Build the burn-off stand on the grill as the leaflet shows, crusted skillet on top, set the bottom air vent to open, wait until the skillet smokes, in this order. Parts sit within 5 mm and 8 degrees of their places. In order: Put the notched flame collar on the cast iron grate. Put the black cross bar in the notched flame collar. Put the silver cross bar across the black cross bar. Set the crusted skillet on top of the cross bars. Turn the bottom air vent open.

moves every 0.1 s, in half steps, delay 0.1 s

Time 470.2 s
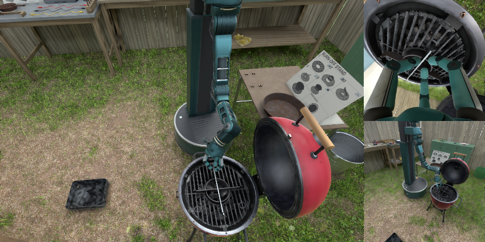C549 R539729368499594465600502505021t500481653i517510653m484509652e554675452

B461500500
B474500500
R499502497
hold
hold
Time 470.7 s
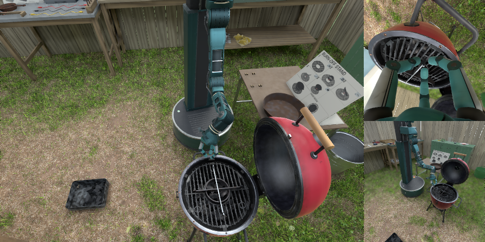C549 R535729382500593465600502505021t500481653i517510653m484509652e550675469

hold
hold
hold
hold
R504500500t500499500
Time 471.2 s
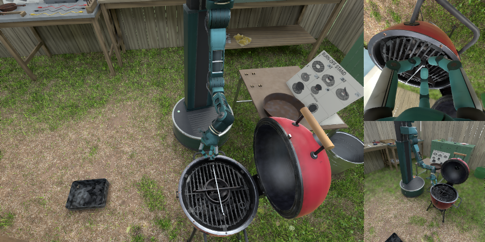C549 R535729382499594465600502505021t500481653i517510653m484509652e550675469

R520498510500498500500t500494500i505503500m495503500
R539496521502494501500t500492500i506504500m494504500
R560492532501488503500t500494500
R576490541501484503500
R585490549502480501500
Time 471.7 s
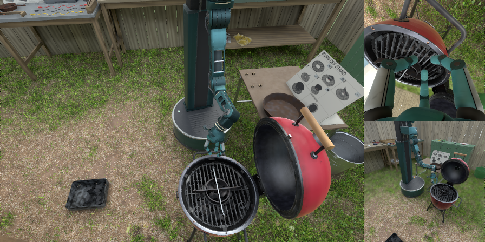C549 R546728387500594465599504511034t500474653i522513653m478513652e552676473

R589490554502478501500
R589490557502476501500
R587488558502476501500
R585486561502474501500
R584486563502472501500
